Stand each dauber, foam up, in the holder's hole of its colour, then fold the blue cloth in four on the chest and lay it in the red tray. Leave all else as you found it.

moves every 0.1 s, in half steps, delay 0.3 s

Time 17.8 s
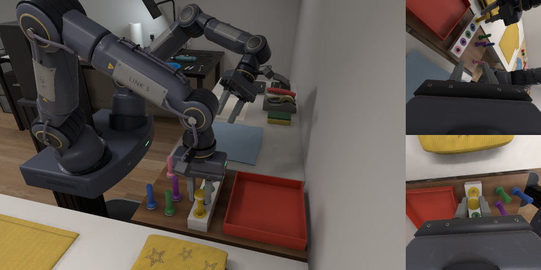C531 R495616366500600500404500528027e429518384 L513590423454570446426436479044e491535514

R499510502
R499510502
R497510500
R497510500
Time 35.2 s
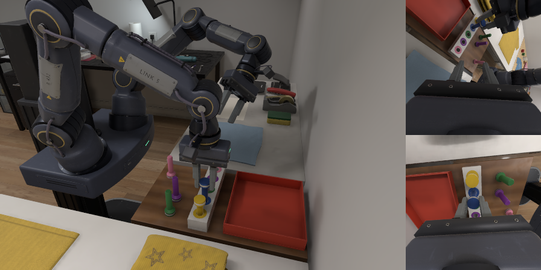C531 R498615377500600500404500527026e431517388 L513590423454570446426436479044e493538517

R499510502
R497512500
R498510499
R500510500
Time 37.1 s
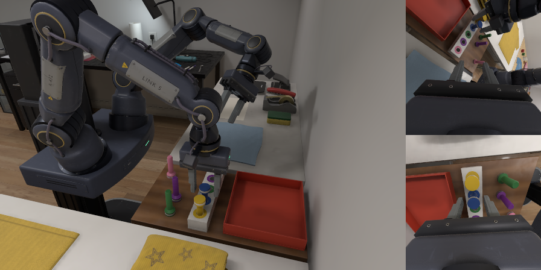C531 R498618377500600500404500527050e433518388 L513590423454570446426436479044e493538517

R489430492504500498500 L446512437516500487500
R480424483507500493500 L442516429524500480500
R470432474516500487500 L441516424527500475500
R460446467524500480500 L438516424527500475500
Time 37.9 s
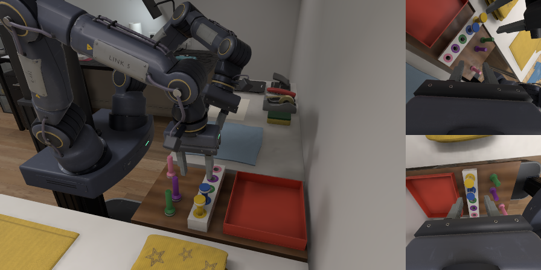C531 R490598369514598516404509528050e413512384 L495596399471590468415461466044e483532491

R450472452530500475500 L444522431525500476500
R449472454527500475500 L449528437523500477500
R449472454527500475500 L459538451521500481500
R449472454527500475500 L470548466519500484500
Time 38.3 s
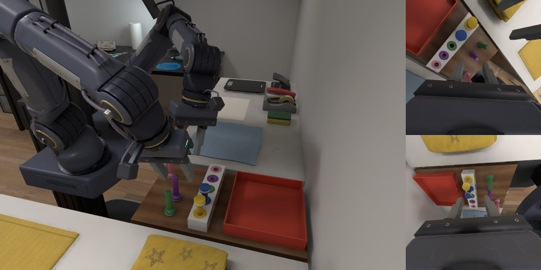C531 R481593360529589534407519531050e403512382 L484599385486598484410481461044e471535468

R451472455529500476500 L482552480513500489500
R453474459526500477500 L491550491
R470484476516500487500 L497528500
R487492494506498495500
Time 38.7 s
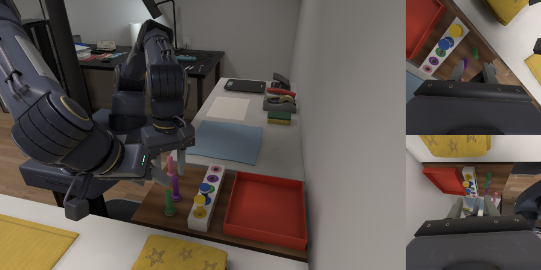C531 R470587350544574551411529536050e402514378 L476608375499600499409499459044e461544452

hold
hold
hold
hold
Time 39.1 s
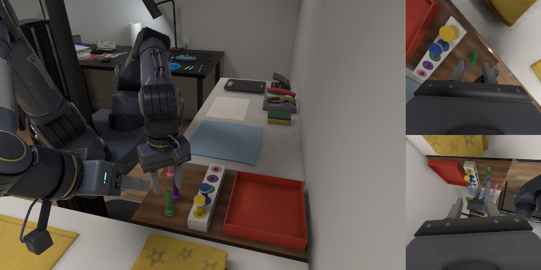C531 R465585345550564558414533538050e403516376 L476613375500600500409500459044e462545452

hold
R499500504
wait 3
L499512504
L498524506
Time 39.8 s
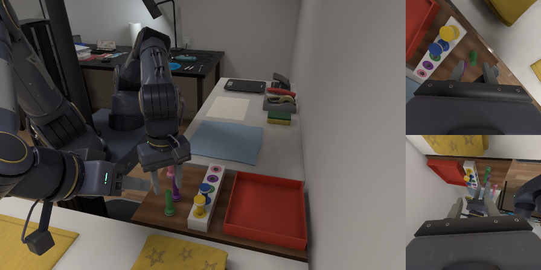C531 R465585345550564558414532538050e403516375 L476613375500600500409500459044e462545452

L498532506
L498530503
L498528503
L499522502
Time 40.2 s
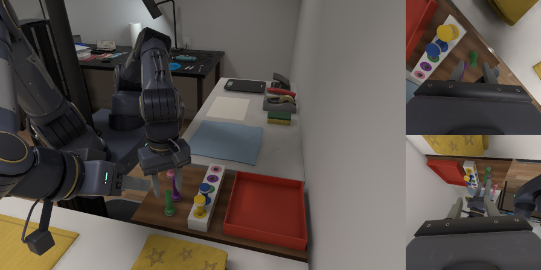C531 R465585345550564558414532538050e403516375 L475619375500600500409500459044e462545452

L500512503
hold
hold
L499498502500500500460
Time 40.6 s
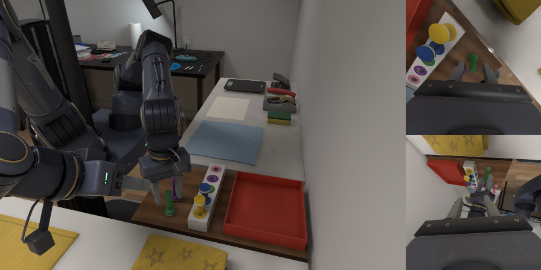C531 R465585345550564558414532538050e403516376 L475623375500600500409500459044e463547451

L499498502500500500460
L498498503500500500460
L498498503
L499498502498500499460
L499498502498500499473
hold
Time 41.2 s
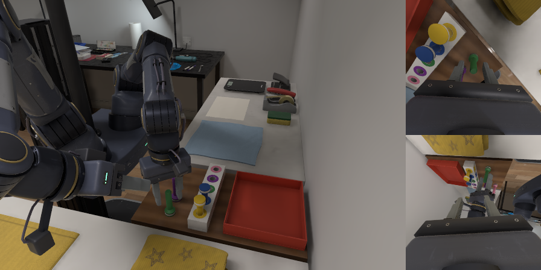C531 R465585345550564558414532538050e403516376 L475623375500600500409500459027e463547451

hold
L499494502
L499472502
L499448502499500502500
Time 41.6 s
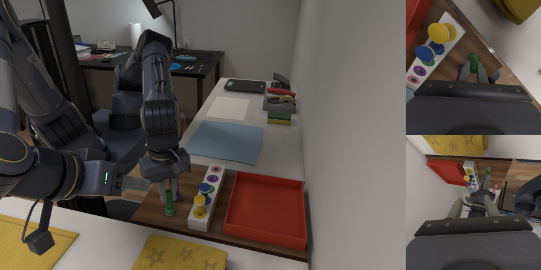C531 R465585345550564558414532538050e403516375 L475623375500600499409500459015e463546451

L499432502497500505500
L497428500491500509500
L496434499481500516500
L496442499475500521500
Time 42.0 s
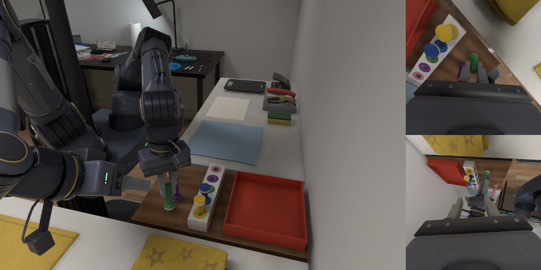C531 R465585345550564558414532538050e403516376 L475612375498600497409497459015e462544453

L500448507473500525500
L504452512471500526500e551480563
L509456519470500525500e556486569
L515462523471500524500e552490571
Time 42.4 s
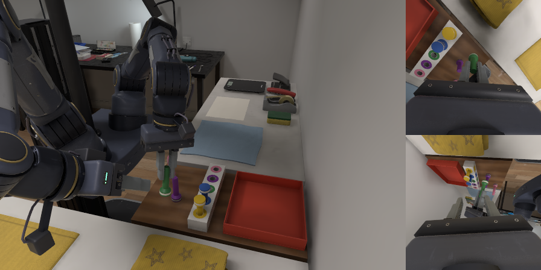C531 R465585345550564558414532538050e403516375 L475600375483597480411476462015e468538462

L519470528473500525500
R499496504 L521476532471500526500
R508496523506500495500 L523480536470500525500
R521494547513500489500 L523482536471500524500
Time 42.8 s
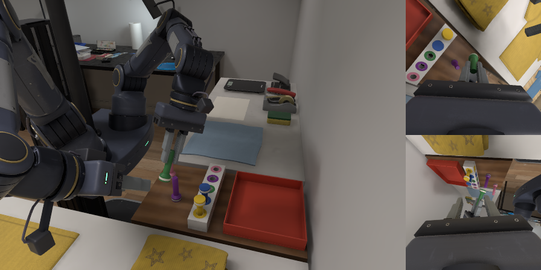C531 R465585345550564558414532538050e403515375 L479593380466586461417453469015e479535477

R530494565518500486500 L525482537473500525500
R534492576521500481500 L525484537471500526500
R539490584525502479500 L525484537471500526500
R541488588526500477500 L525482537471500524500
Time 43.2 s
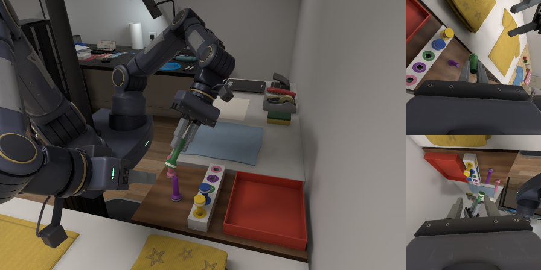C531 R470584356555554564416535542050e402515377 L484589387453568445427434481015e489538493

R541490591526500477500 L525482537471502524500
R541490588526500477500 L525482537473502525500
R539490584525500479500 L527482539471500526500
R535490579524500480500 L525482540470500525500
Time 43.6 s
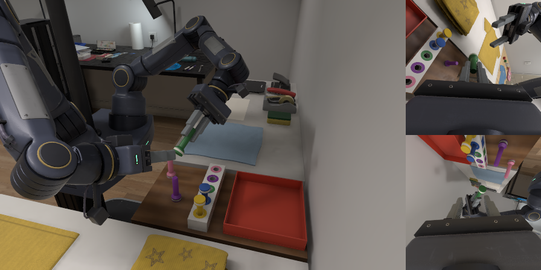C531 R478582371561534571422540548050e402514377 L489586394443549434439421494015e498546506

R531492571520500482500 L525482540470500525500
R526492563519500484500 L528480540471500526500
R522492552515500486500 L528480540473500525500
R517494542513500489500 L527482539474500523500
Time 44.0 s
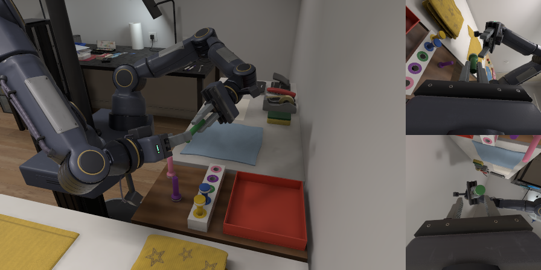C531 R486581388565513575428542555050e406516375 L495583402437523426454412512015e504559517

R508496523507500493500 L514488525482500514500
R501498508
L497498500
hold
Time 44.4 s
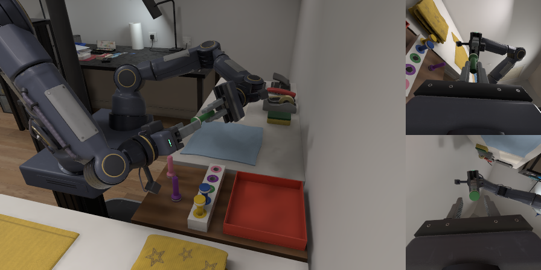C531 R490580396565501576431542559050e409517373 L501580409435500424468409527015e507570524

hold
hold
hold
R497498500
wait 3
R506498512
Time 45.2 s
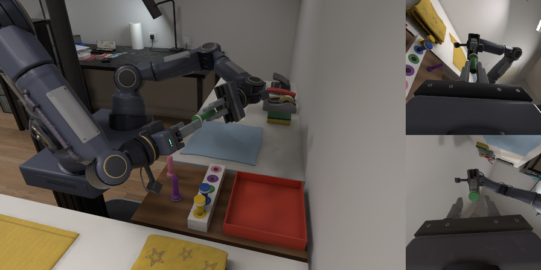C531 R490580396565500576431542559050e409517373 L500580408435500424468409528015e507570524

R514496522
R519496528
R520498527
R519500526
R515498520
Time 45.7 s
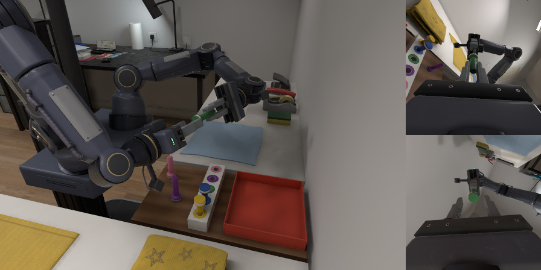C531 R493579400565500576431542559050e410517374 L500580408435500424468409528015e507570524

R508498513
hold
hold
R497498500500500500460
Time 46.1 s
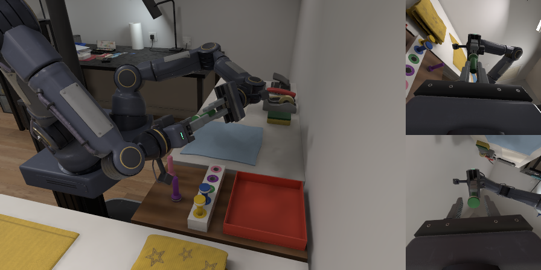C531 R496579404565500576431542559050e412518374 L500580408435500424468409528015e507570524

R497498500500500500460
R497498500500502500460
hold
R499498502500500500462
hold
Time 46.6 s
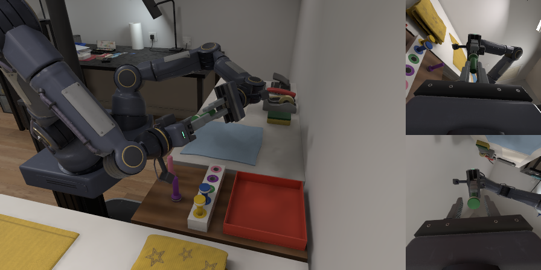C531 R496579404566500575432542560031e412518374 L500580408435500424468409528015e507570524

L498498503500502500529
hold
hold
hold
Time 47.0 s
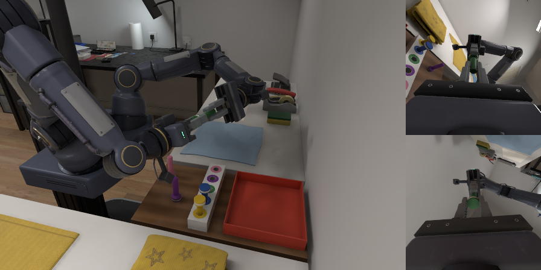C531 R496579404565500576431542559027e412518374 L501580408435500424468409527015e507570524

hold
hold
R496500499499500502500 L500500503
R488500489495500504500 L510500514
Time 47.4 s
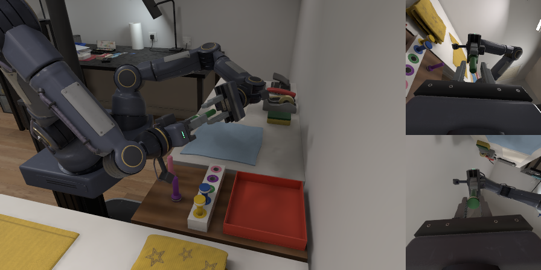C531 R496579404566500576431542559027e412518374 L500579409434500424469409528044e507570524

R481502479489500509500 L519500526
R480506476481500516500 L524500529503498495500
R483508478475500521500 L520502527510500490500
R492510477471500524500 L515506520516500484500
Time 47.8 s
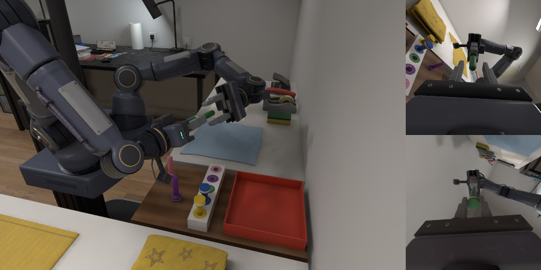C531 R494580401566505575430542558027e409516375 L503580411435500424469409528044e507570526

R501512478471498524500 L510508517520500482500
R508516481471500526500 L510508514522500483500
R515516486471500526500 L510508514523500482500
R517514490471500524500 L510508514521500481500
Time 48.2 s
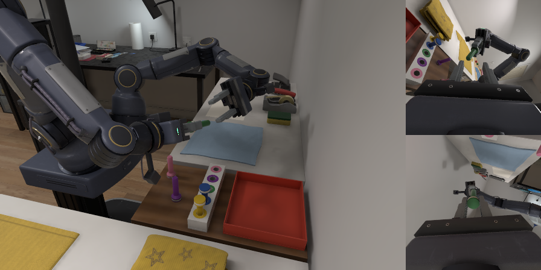C531 R493582396562530572423540550027e404513380 L506581415436514425460410518044e505563527

R520512492471500524500 L510508514521500481500
R519514494471500524500 L510510514521500481500
R518514496473500525500 L510510514521500481500
R516516494473500525500 L510512514521500481500
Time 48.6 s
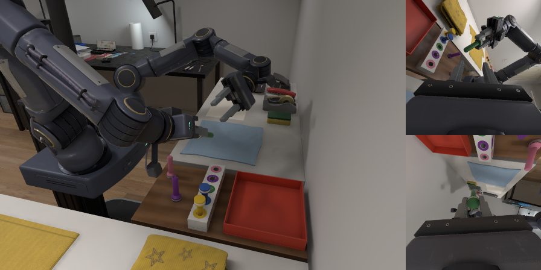C531 R497586393553558562415534541027e404512382 L509583419439536429447415503044e502555525

R515520493471500524500 L510512514523500482500
R512522494471500524500 L508514513523500482500
R509524494471500524500 L506516512521500481500
R506526495471500524500 L506516512521500481500
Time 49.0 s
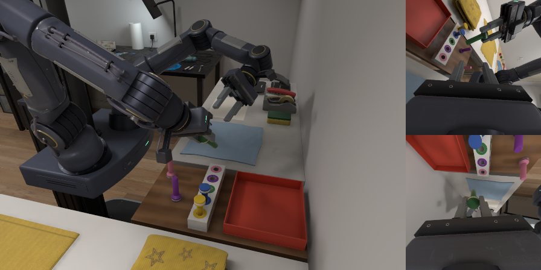C531 R501590391541577548410526534027e408512384 L512586421445555436436424490044e499548523

R503526495471500524500 L506514512520500482500
R502526494473500525500 L504508508513500489500
R499526494473500525500
R497526493471500524500
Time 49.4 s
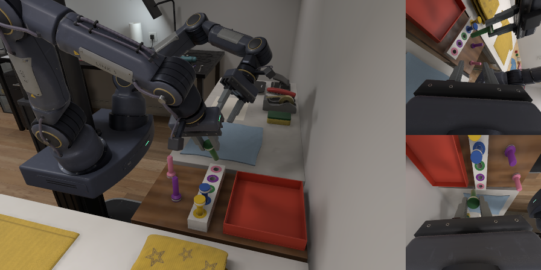C531 R503596390526592531406517530027e415512386 L513589423453570445427435480044e495542519

R495526494471500524500
R492526494470500525500
R492526494472500522500
R495532497482500514500
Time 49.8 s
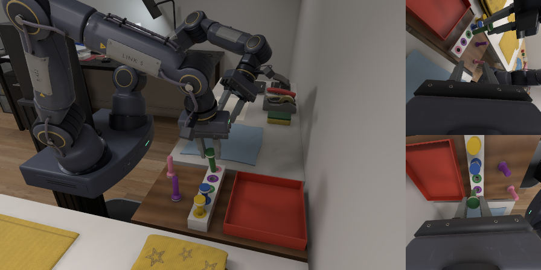C531 R502602388509599511404505528027e424513390 L513590424454570446426436479044e495541519

R497536498493500507500
R497526500
R497510500
hold
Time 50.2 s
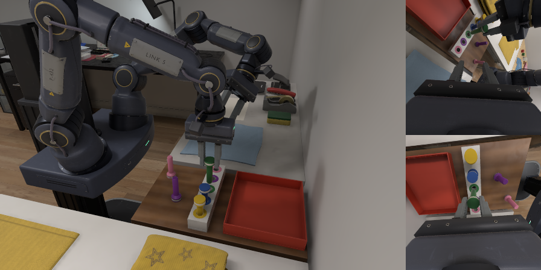C531 R502609387499600500404499527027e431515394 L513590424454570446426436479044e495541519

hold
R499498502
R499502504
R499506504
R499510504
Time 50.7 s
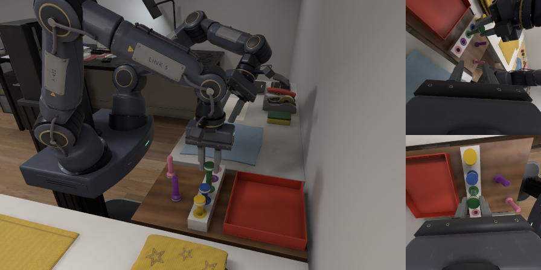C531 R501609387499600500404499527027e432515394 L513590424454570446426436479044e495541519

R498510503
R499510502
R499510502
R499510502
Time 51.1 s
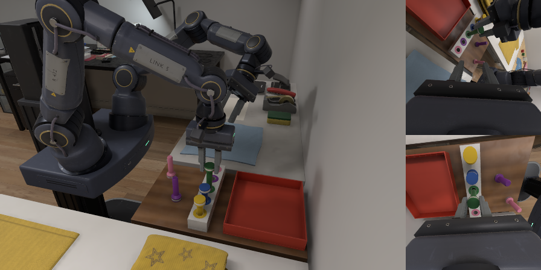C531 R502611388499600500404499527027e433516394 L513590424454570446426436479044e495541519

R497510500
R497510500
R497510500
R499510502
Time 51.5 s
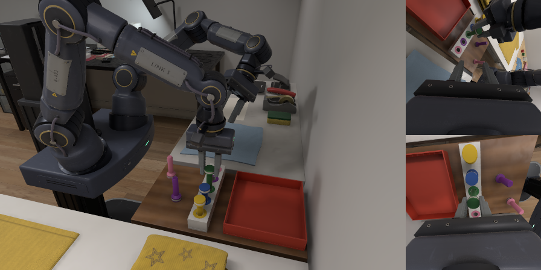C531 R502613388499600500404499527027e434516394 L513590424454570446426436479044e495541519

R500512500
R499512502
R497510500
R497508500
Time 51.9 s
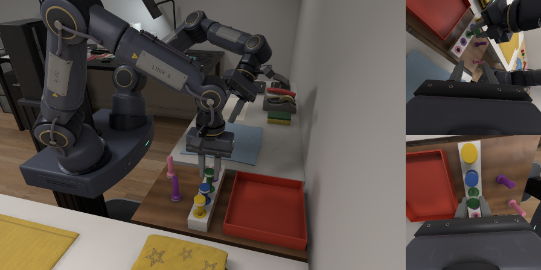C531 R502616388499600500404499527027e435517394 L513590424454570446426436479044e495541519

R498510499
R500510500
R499498502
hold
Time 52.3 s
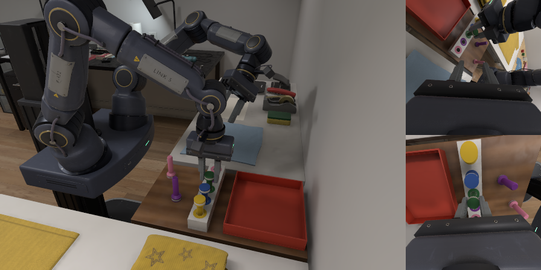C531 R502618388499600500404499527027e436517394 L513590424454570446426436479044e495541519

hold
hold
hold
hold
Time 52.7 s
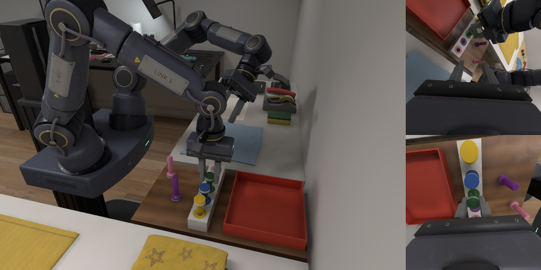C531 R502619388499600500404499527027e436517394 L513590424454570446426436479044e495541519

R497498500500500500524
hold
hold
R500500500
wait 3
R497482500
